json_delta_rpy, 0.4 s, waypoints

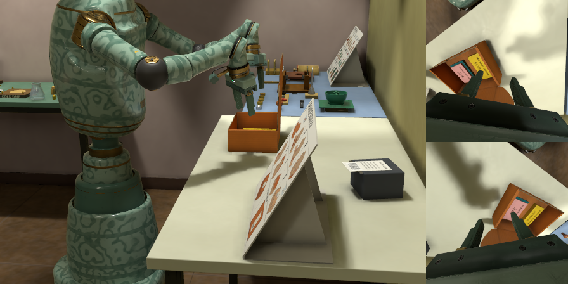R 541 -179 167, 13 25 -96, -62 77 12, 60. L 544 179 166, 13 -24 -96, 62 78 -12, 60. Base. Camera 713 -1978 610, -15 94 -29, 99 15 -2

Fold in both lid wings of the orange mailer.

{"right": {"position": {"x": 44.2, "y": -27.1, "z": 24.3}, "rotation": {"roll": 6.9, "pitch": -15.0, "yaw": 22.5}}, "left": {"position": {"x": 45.5, "y": 26.3, "z": 24.1}, "rotation": {"roll": -6.5, "pitch": -14.8, "yaw": -22.8}}, "base": {"forward": -0.1, "left": 0.2, "turn_left": 0.0}}
